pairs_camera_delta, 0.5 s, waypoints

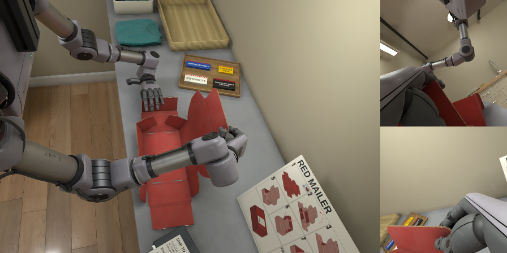R 108 10 913, -37 -42 83, 92 -3 39, 0, tips 15 40 124, 21 54 125, 5 51 126, -11 48 122, -28 48 110. L -169 -64 1152, 11 99 -8, -20 10 97, 96, tips 15 12 123, 26 -106 124, 5 -106 126, -16 -106 122, -39 -101 104. Base. Camera 986, 12 -58 -80

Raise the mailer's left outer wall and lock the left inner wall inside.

R: position x=-21 y=+1 z=-5 rotation rx=+0.5 ry=+3.7 rz=-2.6 thumb thumb_x=+3 thumb_y=+26 thumb_z=-11 index index_x=-1 index_y=-14 index_z=-6 middle middle_x=+0 middle_y=-9 middle_z=-4 ring ring_x=+0 ring_y=-4 ring_z=-2 little little_x=+0 little_y=+0 little_z=+0 | L: position x=-1 y=+8 z=-9 rotation rx=+2.2 ry=-3.8 rz=-4.4 thumb thumb_x=+0 thumb_y=+0 thumb_z=+0 index index_x=-1 index_y=+1 index_z=+0 middle middle_x=+0 middle_y=+0 middle_z=+0 ring ring_x=+0 ring_y=+0 ring_z=+0 little little_x=+0 little_y=-2 little_z=+0 | base forward=+0 left=+0 turn_left=+0.0
